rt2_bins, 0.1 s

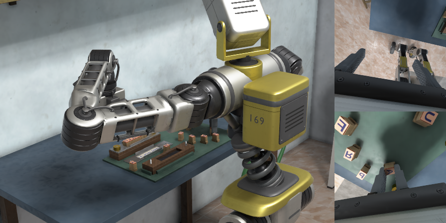R 417 -345 35, 0 0 -100, 81 -59 0, 20. L 287 295 272, 0 0 -100, 0 -100 0, 110. Base. Camera -811 1214 895, 64 -68 -37, -74 -68 -3

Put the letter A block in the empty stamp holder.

0 128 128 132 128 128 128 255 128 128 128 128 128 128 0 128 128 128
